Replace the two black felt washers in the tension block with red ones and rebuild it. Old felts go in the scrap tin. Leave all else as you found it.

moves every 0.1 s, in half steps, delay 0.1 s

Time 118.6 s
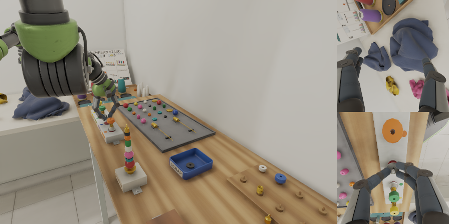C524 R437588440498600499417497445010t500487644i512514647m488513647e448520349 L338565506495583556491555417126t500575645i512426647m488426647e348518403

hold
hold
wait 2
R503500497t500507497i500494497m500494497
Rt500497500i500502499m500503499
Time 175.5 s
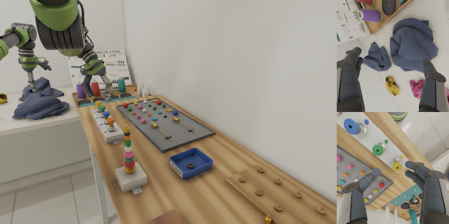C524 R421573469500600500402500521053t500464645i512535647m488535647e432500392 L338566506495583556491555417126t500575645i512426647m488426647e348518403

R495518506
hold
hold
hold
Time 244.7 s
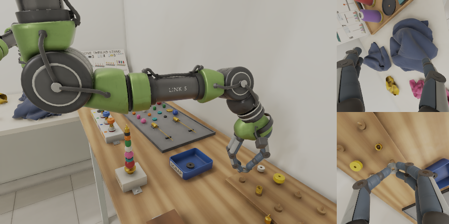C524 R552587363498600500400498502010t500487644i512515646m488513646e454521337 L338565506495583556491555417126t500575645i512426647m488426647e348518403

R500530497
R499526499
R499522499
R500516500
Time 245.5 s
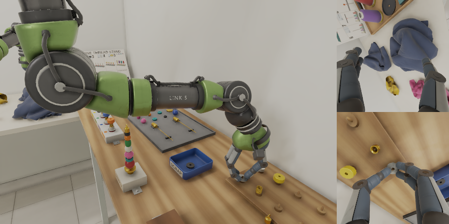C524 R552594363498600500400498502010t500487644i512515646m488513646e455521337 L338565506495583556491555417126t500575645i512426647m488426647e348518403

R500500497i500487495
Rt500510496i500492497m500492497
Rt500498499i500501499m500503499
Rt500490502i500508501m500510501
R500496500t500488502i500509501m500511501
Rt500489502i500509501
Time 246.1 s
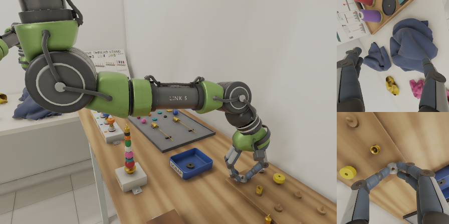C524 R552594363498600500400498502024t500479645i512520646m488520646e455521337 L338565506495583556491555417126t500575645i512426647m488426647e348518403

R500492500t500496500i500504500m500504500
R499488499t500499500m500501500
R499480499
R496472499
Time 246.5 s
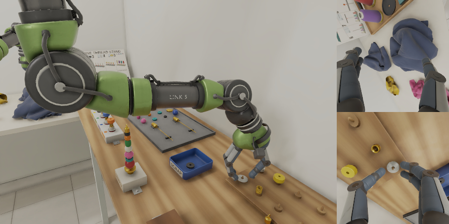C524 R552592363498600500400498502032t500475645i512524646m488524647e455521337 L338565506495583556491555417126t500575645i512426647m488426647e348518403

R484468509500498500500
R466468526500496500500
R439474547500492500500
R417480565501490499500
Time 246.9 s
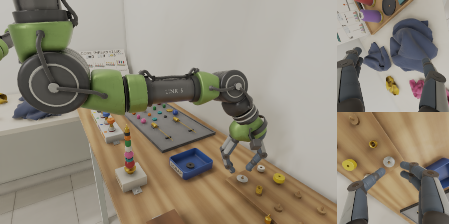C524 R548587367498600499400498500032t500475645i512524646m488524647e451521336 L338565506495583556491555417126t500575645i512426647m488426647e348518403

R401486578501488501500
R397486582501486501500
R395486584501486501500
R395486584501486501500
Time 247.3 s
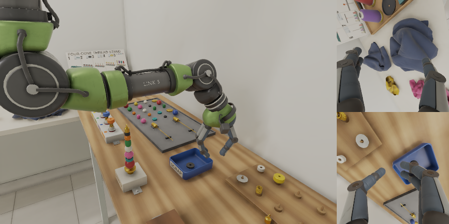C524 R530584381498600499400498492032t500475645i512524646m488524647e443520330 L338565506495583556491555417126t500575645i512426647m488426647e348518403

R394488582501486501500
R395488581501486501500
R395488584501486501500
R395486584501486501500
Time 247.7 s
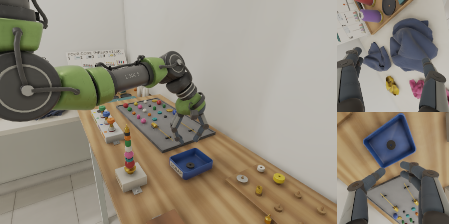C524 R512582395499600499401499484032t500475645i512524646m488524647e443520325 L338565506495583556491555417126t500575645i512426647m488426647e348518403

R395486584501486501500
R395486584501486501500
R395488584501486501500
R394488585501486501500
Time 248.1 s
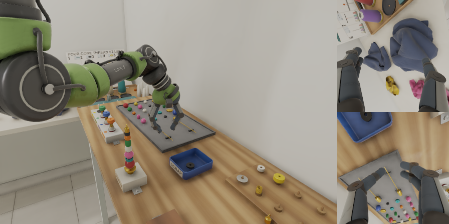C524 R494580410499600499403499475032t500475645i512524646m488524647e447520325 L338565506495583556491555417126t500575645i512426647m488426647e348518403

R397486585501486501500
R395486584501486501500
R395486584501486501500
R394486585501486501500
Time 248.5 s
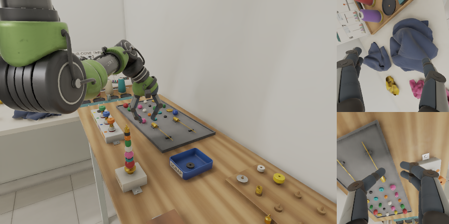C524 R475578425500600500406500467032t500475645i512524646m488524647e451521333 L338565506495583556491555417126t500575645i512426647m488426647e348518403

R395486584499486501500
R395488584499486501500
R395488584501486501500
R395490584501486501500
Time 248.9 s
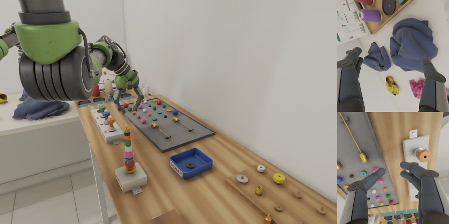C524 R457576440500600499409500459032t500475645i512524646m488524647e450520347 L338565506495583556491555417126t500575645i512426647m488426647e348518403

R397490582501486501500
R397492582501486501500
R397494582501486501500
R397494582501486501500
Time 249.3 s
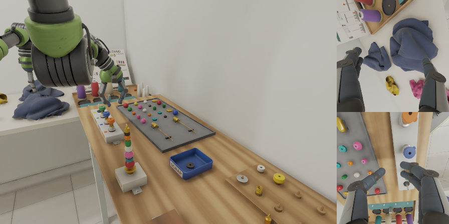C524 R439575455500600500412500452032t500475645i512524646m488524647e444517362 L338565506495583556491555417126t500575645i512426647m488426647e348518403

R399498579500488500500
R408506573500488500500
R431528553501490501500
R456550533
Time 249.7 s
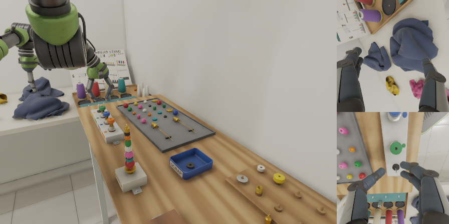C524 R422576468500600499416500446032t500475645i512524646m488524647e436510378 L338566506495583556491555417126t500575645i512426647m488426647e348518403

R479568514
R493572505
R499558499
R501540496
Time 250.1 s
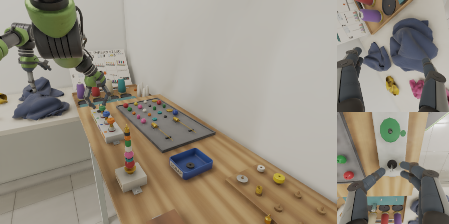C524 R419589470500600500417499445032t500475645i512524646m488524647e434506383 L338565506495583556491555417126t500575645i512426647m488426647e348518403

hold
R503506497
R503500497
hold
hold
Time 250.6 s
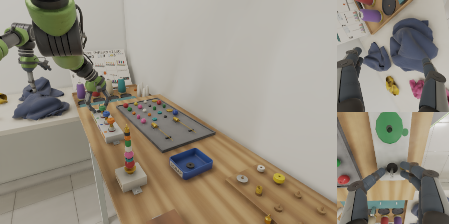C524 R420591470499600500417500445032t500475645i512524646m488524647e433506384 L338565506495583556491555417126t500575645i512426647m488426647e348518403

hold
hold
hold
R504500496
Rt500501500
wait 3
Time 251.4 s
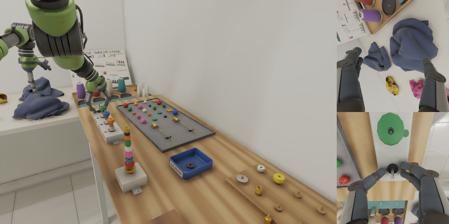C524 R420591470500600500417500445031t500476645i512524646m488524647e434506383 L338565506495583556491555417126t500575645i512426647m488426647e348518403

Rt500508500i500492500m500492500
Rt500512500i500488500m500488500
Ri500488500m500488500
R500500497t500502499i500498499m500498499
R498500496t500503498i500500499m500499499
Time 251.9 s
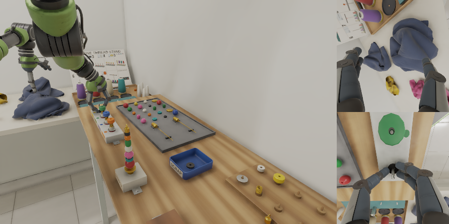C524 R420591470500600500417500445013t500484646i512514647m488514647e434506383 L338565506495583556491555417126t500575645i512426647m488426647e348518403

hold
Rt500507498i500497499m500496499
Ri500496499
R500494497
R500488497m500497499
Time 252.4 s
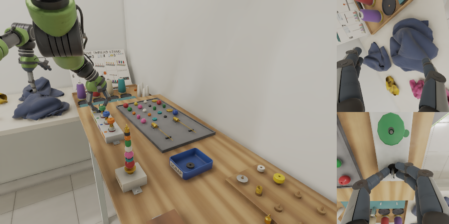C524 R420591470499600500417500445009t500487644i512513645m488512646e434506383 L338565506495583556491555417126t500575645i512426647m488426647e348518403

R500476497t500505499m500497499
R500458497t500506498i500497499m500496499
R501440496
R501424496t500505498
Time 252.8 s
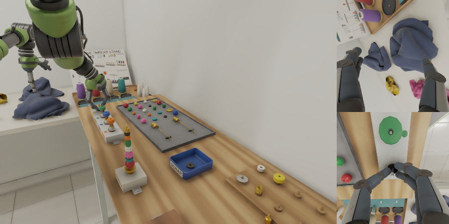C524 R420586470499600500417500445008t500487645i512512645m488512646e434507381 L338565506495583556491555417126t500575645i512426647m488426647e348518403

R509424490
R523434478499504499500t500504499i500498500m500498499
R546456458499508499500t500505498m500497498
R569478435500512500500i500497499m500496498
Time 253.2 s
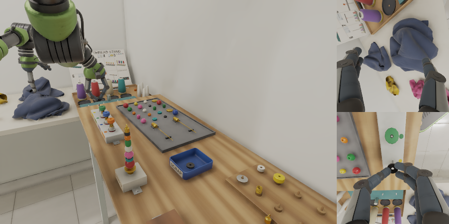C524 R422574468500600500416500446008t500487645i512512646m488512646e437511376 L338565506495583556491555417126t500575645i512426647m488426647e348518403

R588496417500516500500t500506497i500496498m500495498
R598502408500518500500
R601504405500518500500
R601506405500518500500
